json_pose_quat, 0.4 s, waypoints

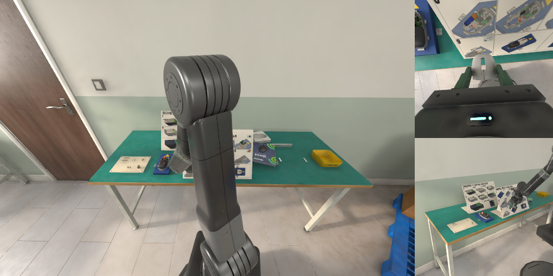R 401 223 118, 35 7 -93, 22 -98 1, 56. Base. Head 14 34. Camera -84 23 687, 80 20 -57, 25 -97 0
{"arm": {"position": [0.401, 0.223, 0.118], "rotation": [0.017, -0.977, -0.110, -0.182], "gripper": 0.056}, "base": [0.000, 0.000, 0.000], "head": [0.249, 0.601]}

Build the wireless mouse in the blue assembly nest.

{"arm": {"position": [0.402, 0.346, 0.117], "rotation": [0.020, -0.977, -0.112, -0.181], "gripper": 0.047}}
